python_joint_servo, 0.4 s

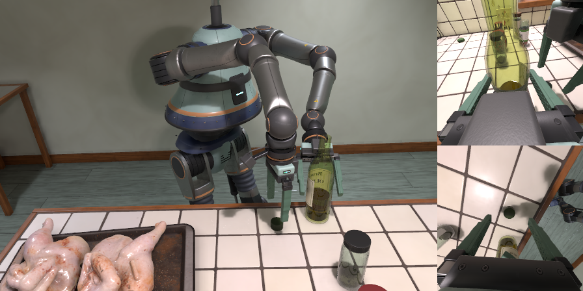R joints 108 -24 126 73 -116 -69 -98, 536 -282 982, -1 -1 -100, -87 50 0, 80. L joints 87 -3 -115 65 9 -15 97, 602 -195 1013, 60 -70 -38, -76 -65 1, 80. Torso joints 407. Camera 938 -822 1539, -65 58 -49, 69 73 -6
right.servo_j([1.877, -0.420, 2.206, 1.268, -2.030, -1.200, -1.719])
right.gripper.move(0.080)
left.servo_j([1.521, -0.052, -2.002, 1.126, 0.151, -0.269, 1.688])
left.gripper.move(0.080)
torso.move(0.407)

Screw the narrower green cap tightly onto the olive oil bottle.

right.servo_j([1.874, -0.407, 2.236, 1.263, -2.047, -1.172, -1.711])
right.gripper.move(0.056)
left.servo_j([1.516, -0.050, -1.997, 1.127, 0.143, -0.273, 1.686])
left.gripper.move(0.040)
